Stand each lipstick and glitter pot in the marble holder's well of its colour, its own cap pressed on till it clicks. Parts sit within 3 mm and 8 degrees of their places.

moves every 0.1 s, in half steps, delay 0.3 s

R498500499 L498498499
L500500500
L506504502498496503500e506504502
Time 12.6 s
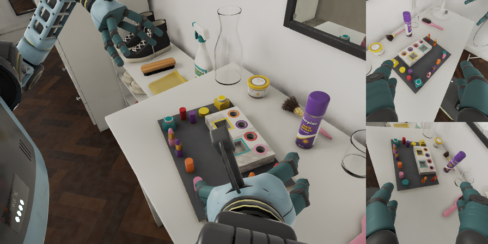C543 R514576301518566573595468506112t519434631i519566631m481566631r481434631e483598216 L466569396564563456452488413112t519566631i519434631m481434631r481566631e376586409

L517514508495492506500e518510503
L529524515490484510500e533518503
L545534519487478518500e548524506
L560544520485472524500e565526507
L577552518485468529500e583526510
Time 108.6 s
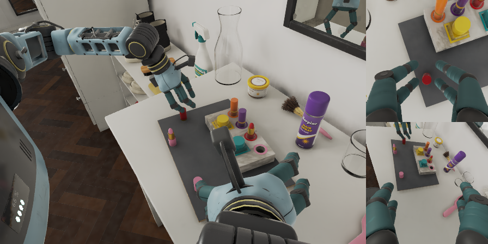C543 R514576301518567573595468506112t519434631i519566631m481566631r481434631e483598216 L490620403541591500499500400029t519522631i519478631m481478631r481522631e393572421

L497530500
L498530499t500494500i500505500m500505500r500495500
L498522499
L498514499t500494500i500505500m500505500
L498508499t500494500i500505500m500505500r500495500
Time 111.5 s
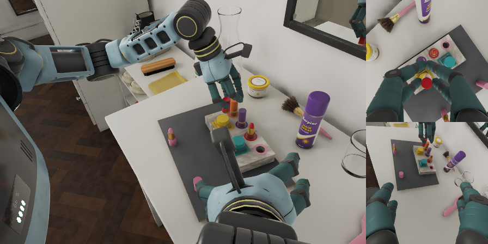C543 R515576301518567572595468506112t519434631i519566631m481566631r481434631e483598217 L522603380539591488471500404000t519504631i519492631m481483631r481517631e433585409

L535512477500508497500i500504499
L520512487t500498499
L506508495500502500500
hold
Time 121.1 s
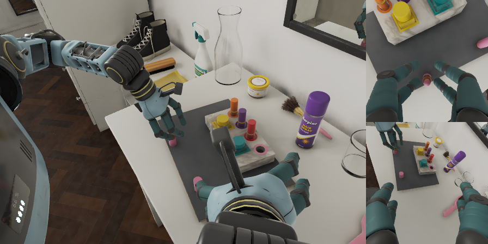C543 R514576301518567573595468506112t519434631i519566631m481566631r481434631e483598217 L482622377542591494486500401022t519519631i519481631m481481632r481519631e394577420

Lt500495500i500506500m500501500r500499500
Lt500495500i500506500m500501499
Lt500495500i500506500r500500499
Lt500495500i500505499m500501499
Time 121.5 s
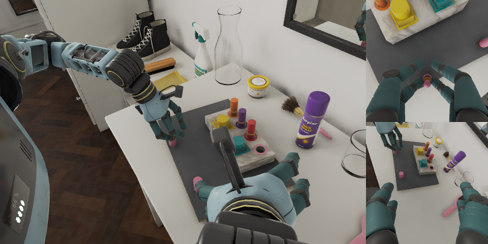C543 R514576301518566573595468506112t519434631i519566631m481566631r481434631e483598217 L482624377542591494486500401008t519513631i519488631m481486632r481516632e394578419

Lt500495500
Lt500498499i500505498m500506498r500494499
Li500505497m500507497r500493498
L504488498500502500500t500499498m500506498
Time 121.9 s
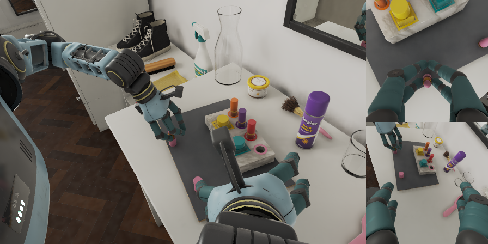C543 R514576301518567573595468506112t519434631i519566631m481566631r481434631e483598217 L482624377542591494486500401000t519507631i519493631m481486631r481517631e394578419

L512466494500504500500i500505498m500506498
L530438490500506500500
L551414483500510500500
L573410477500516500500
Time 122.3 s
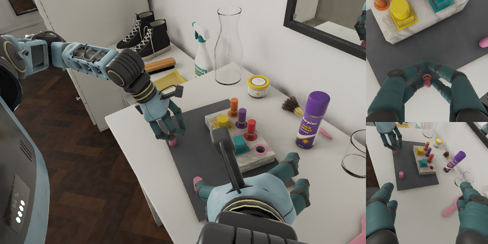C543 R514576301518566573595468506112t519434631i519566631m481566631r481434631e483598217 L482623377542591494485500401000t519508631i519495630m481487631r481515631e394578419

L591426469500522500500
L605452464501526498500
L616476460501528498500
L621490459500528497500
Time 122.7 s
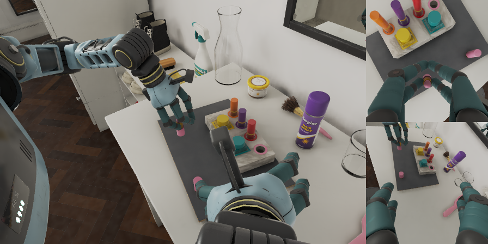C543 R514576301518567572595468506112t519434631i519566631m481566631r481434631e483598217 L491610374541591491479500402000t519508630i519495631m481487631r481515631e404583418

L624496459500528497500
L623498460500528497500
L619500462500526497500
L608508467500524497500
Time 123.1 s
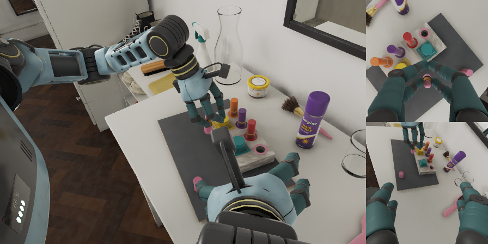C543 R515576301518567572595468506112t519434631i519566631m481566631r481434631e483598217 L510606368539591485464500407000t519508630i519495631m481487631r481515631e426588411

L595524471500520497500
L575538477500516497500
L555548484500512497500
L534544491
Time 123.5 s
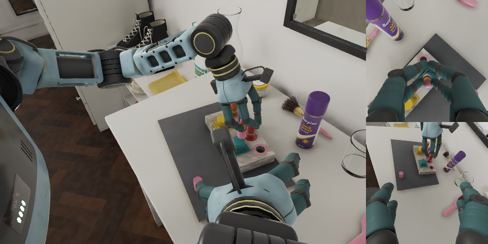C543 R515576301518567572595468506112t519434631i519566631m481566631r481434631e483598216 L530607362536591479450499413000t519508630i519495631m481487631r481515631e443587401

hold
L504516501501500498500
L499506502501500498500
hold
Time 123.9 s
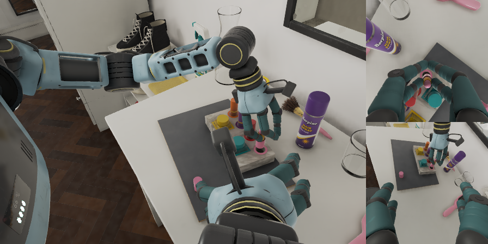C543 R515576301518566573595468506112t519434631i519566631m481566631r481434631e483598216 L539613359534591476444499417000t519508630i519495631m481487631r481515631e450586395

Lt500498499i500503498
hold
L497498500
hold
L496498502
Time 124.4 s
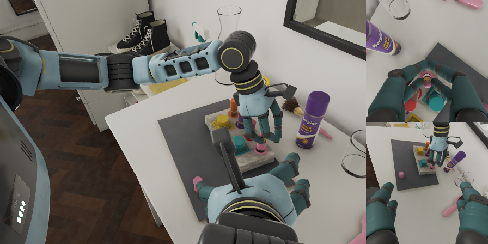C543 R515576301518566573595468506112t519434631i519566631m481566631r481434631e483598216 L539615359535591477444500417000t519508630i519495630m481487631r481515631e450586394

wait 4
L500500500
L500504500499500502500
L501508498
L498512499
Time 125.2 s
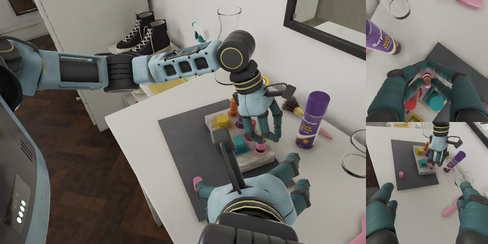C543 R515576301518566573595468506112t519434631i519566631m481566631r481434631e483598216 L539615359535591477444500417000t519508630i519495630m481487631r481515631e450586394

L498512499
L497512500
L497510500
L498512499
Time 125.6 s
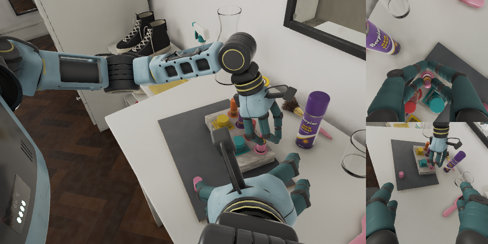C543 R515576301518566573595468506112t519434631i519566631m481566631r481434631e483598216 L539616359534591476444499417000t519508630i519495630m481487631r481515631e450587394

L498512499
L498512499
L497510500
hold
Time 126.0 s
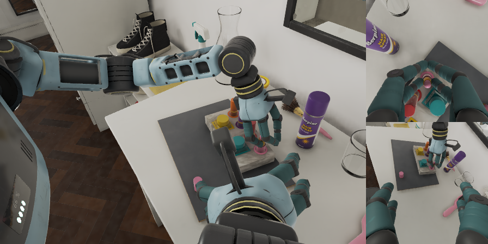C543 R515576301518566573595468506112t519434631i519566631m481566631r481434631e483598216 L539618359534591476444499417000t519508630i519495630m481487631r481515631e450587394

hold
hold
L499498502r500495498
L499494502t500501500i500500499m500504499r500496499
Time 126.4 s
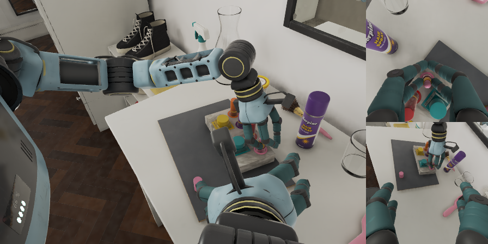C543 R514576301518566573595468506112t519434631i519566631m481566631r481434631e483598216 L539620359534591476444499417000t519508630i519495630m481487631r481515631e449588393

L497478500t500510501i500489501m500496500r500503500
L498462499t500515501i500483501m500491500r500507500e509480504
L496446499m500491500r500507500
L491440496
L476452489500496500500t500502500m500497500
L457472477500494500500
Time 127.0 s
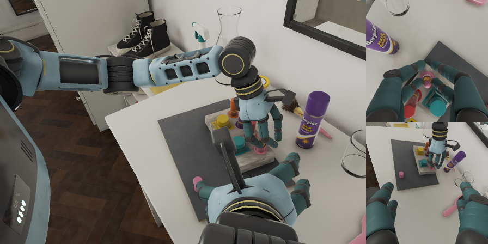C543 R515576301518566573595468506112t519434631i519566631m481566631r481434631e483598216 L539617359534591476444499417013t519516631i519487631m481483631r481518631e450587394

L435488466500492500500
L415496456500490500500
L402498448500488500500
L391500442500486500500
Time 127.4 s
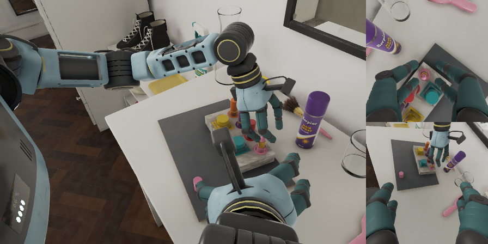C543 R515576301518566573595468506112t519434631i519566631m481566631r481434631e483598216 L537610357535591477446500416029t519523631i519478631m481477631r481523631e450585395

L388502440499486502500
L389506441499486502500e460528510
L397524444499488502500e460528507
L408546453499488502500
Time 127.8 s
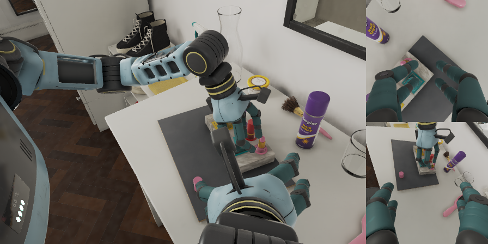C543 R514576301518566573595468506112t519434631i519566631m481566631r481434631e483598216 L522609349537591480451500413029t519523631i519477631m481477631r481523631e443590398

L428558463
L448556473499494502500
L469538484
hold
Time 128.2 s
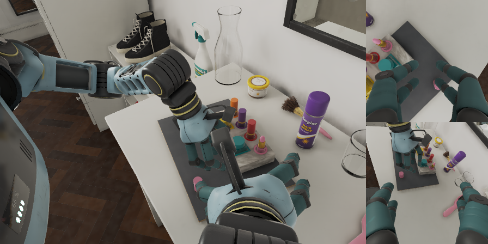C543 R514576301518566573595468506112t519434631i519566631m481566631r481434631e483598216 L505612340539590482458500409029t519523631i519477631m481477631r481523631e435595400

L494506498
hold
hold
hold
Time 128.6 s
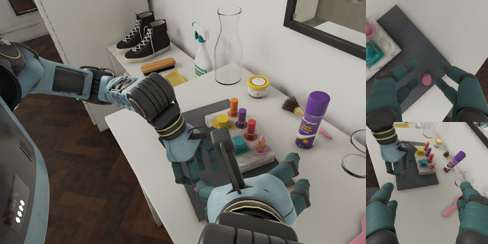C543 R514576301518566573595468506112t519434631i519566631m481566631r481434631e483598216 L499620337539591483461500408029t519523631i519477631m481477631r481523631e430598399

hold
hold
L500500500
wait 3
L497510500501498498500
L496522502
L496530502
L496530502t500495500i500506500m500505500r500495500
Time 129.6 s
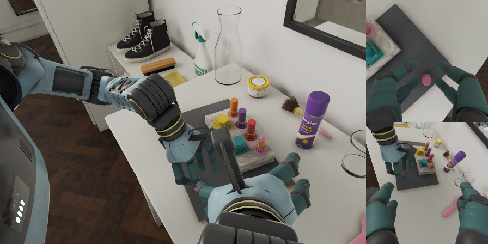C543 R515576301518566573595468506112t519434631i519566631m481566631r481434631e483598216 L499620337539591483460499408029t519523631i519477631m481477631r481523631e430598399

L497524500
L497516500t500495500m500505500r500495500
Lt500495500i500506500m500505500r500495500
Lt500495500i500506500m500505500r500495500
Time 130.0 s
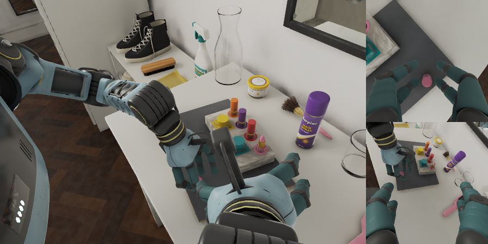C543 R514576301518566573595468506112t519434631i519566631m481566631r481434631e483598216 L498624337539591484461500408027t519522631i519478631m481478631r481522631e428599399

L500500500t500495500i500506500m500503500r500498500
Lt500494500i500506500m500500499r500500499
Lt500495500i500506500
Lt500494500i500506500
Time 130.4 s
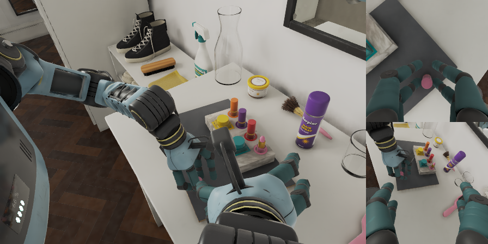C543 R514576301518566573595468506112t519434631i519566631m481566631r481434631e483598216 L498626337539591484461500408013t519515631i519486631m481483632r481517631e427600399

Lt500494500i500505500
Lt500498499i500503498m500504499r500496499
Lt500496497i500508495m500509497r500491497
L500496500t500499498i500504497m500505499r500495499
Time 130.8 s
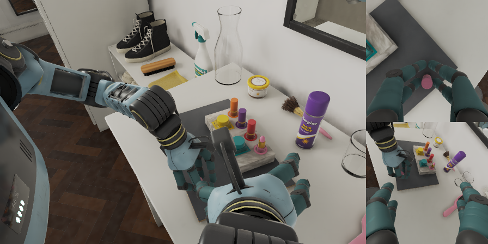C543 R515576301518566573595468506112t519434631i519566631m481566631r481434631e483598216 L499626337539591484461500408000t519508631i519492631m481482631r481518631e427600399

L506482505
L517462511
L535436519
L553414530
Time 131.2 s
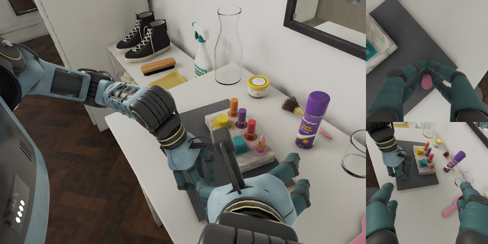C543 R514576301518566573595468506112t519434631i519566631m481566631r481434631e483598216 L499626337539591484461500408000t519507630i519494630m481483631r481517630e427600399

L573402540
L585402547e571448496
L594424551500498500500
L600448553
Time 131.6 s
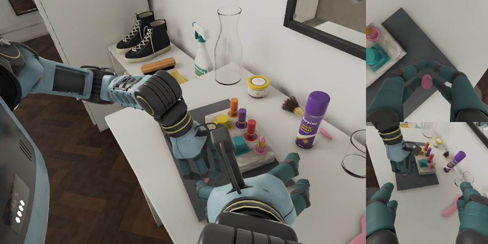C543 R514576301518566573595468506112t519434631i519566631m481566631r481434631e483598216 L504618340539591484461500408000t519507630i519494630m481483631r481517631e433597399

L598474552
L596488553
L586496548
L577500544
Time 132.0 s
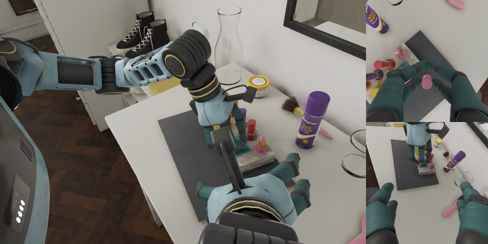C543 R515576301518566573595468506112t519434631i519566631m481566631r481434631e483598216 L519605348538591484462500408000t519507630i519494630m481483631r481517631e443590398

L557506534
L540512523
L522510514
L510506507501498498500
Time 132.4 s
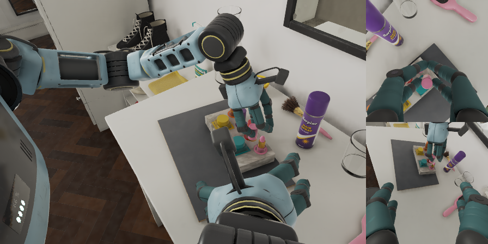C543 R515576301518566573595468506112t519434631i519566631m481566631r481434631e483598216 L534603356538591484462499408000t519507630i519494630m481483631r481517631e450585395

L500502503
hold
hold
hold
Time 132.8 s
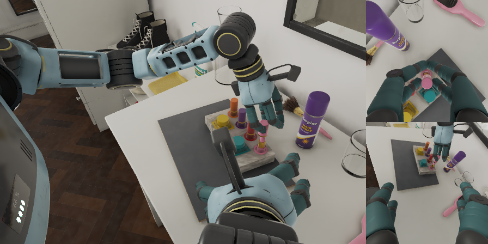C543 R515576301518566573595468506112t519434631i519566631m481566631r481434631e483598216 L539604359539591484462500408000t519507630i519494630m481483631r481517631e452583394

hold
L500502500
L500504500
L500508500
L498512499
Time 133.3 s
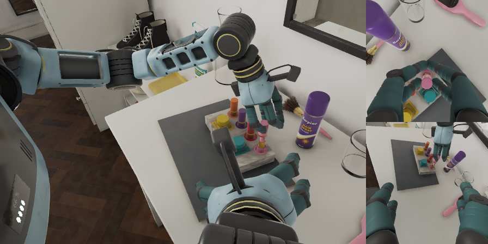C543 R515576301518566573595468506112t519434631i519566631m481566631r481434631e483598216 L539605359539591484463500407000t519507630i519494630m481483631r481517631e452583394

L498514499
L498514499
L497512500
L497512500
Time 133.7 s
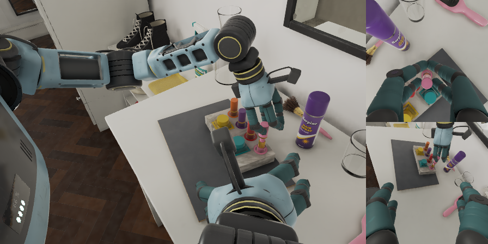C543 R515576301518566573595468506112t519434631i519566631m481566631r481434631e483598216 L540606359539591484463500407000t519507630i519494630m481483631r481517631e452584394

L497512500
L497512500
L497514500
L497514500
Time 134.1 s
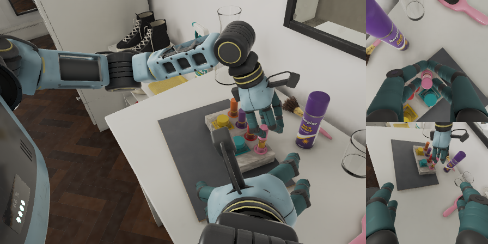C543 R515576301518566573595468506112t519434631i519566631m481566631r481434631e483598216 L540609359539591484463500407000t519507630i519494630m481483631r481517631e451585394

L498514499
L498512499
L498512499
L497512500
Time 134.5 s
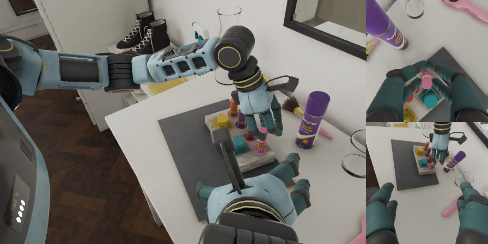C543 R515576301518566573595468506112t519434631i519566631m481566631r481434631e483598216 L540611359539591484463500407000t519507630i519494630m481483631r481517631e450586394

L497514500
L499514502
L499510502
L497506500
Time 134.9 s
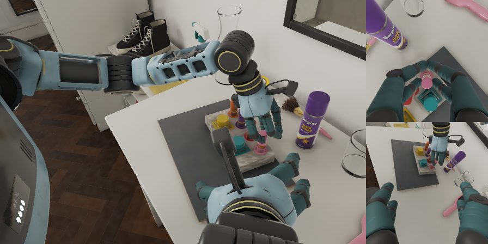C543 R515576301518566573595468506112t519434631i519566631m481566631r481434631e483598216 L540613359539591484463500407000t519507630i519494630m481483631r481517631e450587393

L497502500
hold
hold
L498498499i500502499
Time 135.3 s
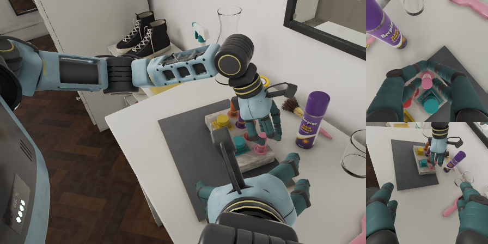C543 R515576301518566573595468506112t519434631i519566631m481566631r481434631e483598216 L540615359539591484463500407000t519507630i519494630m481483631r481517631e450587393

Lt500504500i500497500m500501499r500499499
L498494499t500511501i500489501m500497500r500503500
L497492500t500514501i500485501m500495500r500505500
L497482500m500495500r500505500
L497474500i500492500m500497500
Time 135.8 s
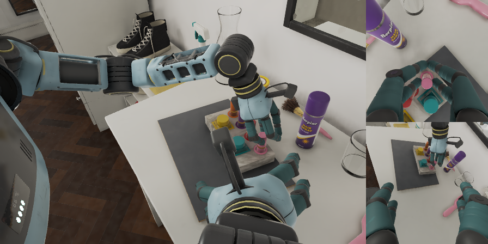C543 R515576301518566573595468506112t519434631i519566631m481566631r481434631e483598216 L540615359539591484463500407000t519509630i519493630m481483631r481517631e450587393

L497470500
L498472499t500494500i500505500m500505500r500496500
L498478499t500494500i500505500m500505500e506486505
L498484499t500494500i500505500
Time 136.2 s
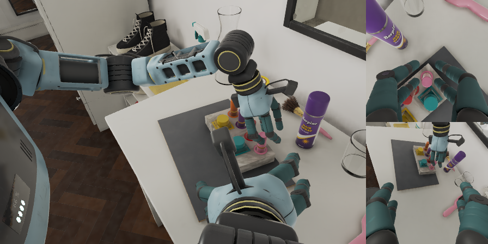C543 R515576301518566573595468506112t519434631i519566631m481566631r481434631e483598216 L540612359539591484463500407027t519522631i519479631m481478631r481522631e450587393

L497490500t500494500i500505500m500505500r500496500
Lt500494500i500505500m500505500r500496500
L499498502t500494500i500505500r500496500
L499502502t500494500i500505500m500505500r500496500
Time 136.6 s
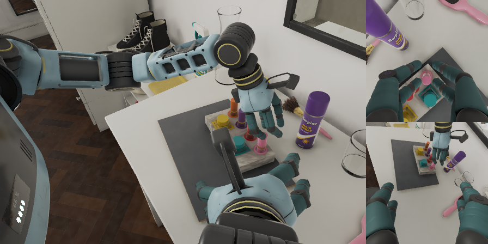C543 R515576301518566573595468506112t519434631i519566631m481566631r481434631e483598216 L540609359539591484463500407016t519515631i519483631m481483631r481518631e451585394

Lt500494500i500505500m500505500r500496500
L497504500i500505500r500496500
L497504500i500505500m500505500r500496500
L497506500i500505499m500505500r500496500
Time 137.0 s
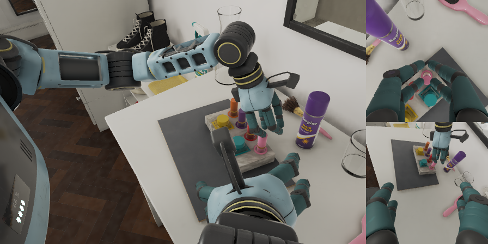C543 R515576301518566573595468506112t519434631i519566631m481566631r481434631e483598216 L540609359539591484463500407003t519508631i519489631m481488631r481514631e451585394

L497506500i500504499m500505500r500496500
L498506499t500498499r500496500
L498510499r500496500
L500514500t500496498i500504498m500503498r500497499
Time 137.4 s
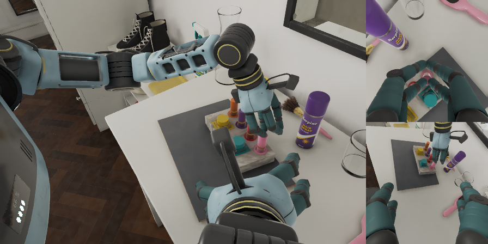C543 R515576301518566573595468506112t519434631i519566631m481566631r481434631e483598216 L540610359539591484463500407000t519506632i519492632m481493631r481509631e451585394

L500520500t500495498i500507498m500505498r500495498
L500526500i500507497
L500528500
L502532501m500505498
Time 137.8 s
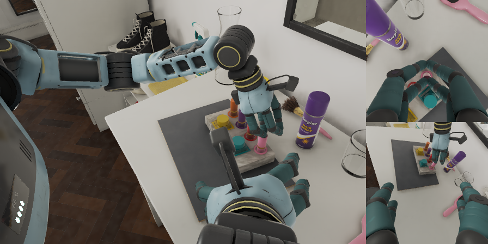C543 R514576301518566573595468506112t519434631i519566631m481566631r481434631e483598216 L540610359539591484462500407000t519505631i519493632m481494631r481508631e451585394

Lt500496498i500506497
hold
hold
Lt500497499i500505498
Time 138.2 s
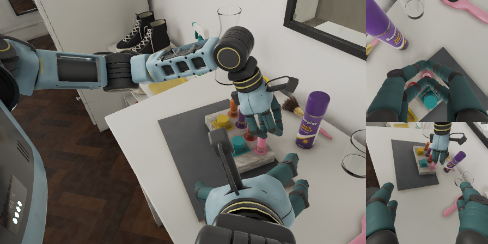C543 R514576301518566573595468506112t519434631i519566631m481566631r481434631e483598216 L540611359539591485462501407000t519505631i519493631m481494630r481508630e451585394

Lt500497499m500506499
hold
L500520500t500497498
L500504500
L500490500t500503500i500499500m500500501r500501501
L500480500t500526506i500476505m500476506r500523506
L490462503t500552503i500449503m500449503r500548503
L477442510t500556498i500444499m500443499r500554499
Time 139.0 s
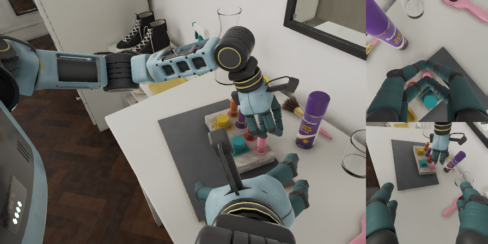C543 R514576301518566573595468506112t519434631i519566631m481566631r481434631e483598216 L540611359539591485462501407000t519505631i519493631m481495630r481508631e451585393

L460424523t500537494
L447416537i500480494
L435412546
L426414552
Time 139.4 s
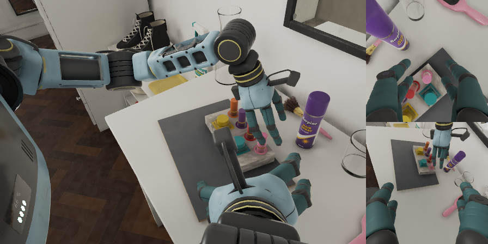C543 R515576301518566573595468506112t519434631i519566631m481566631r481434631e483598216 L539606359539591485463500407082t519551636i519453637m481455636r481546636e451584394

L429424547t500499500i500500499
L441442538t500499500
L459462527
L478480516
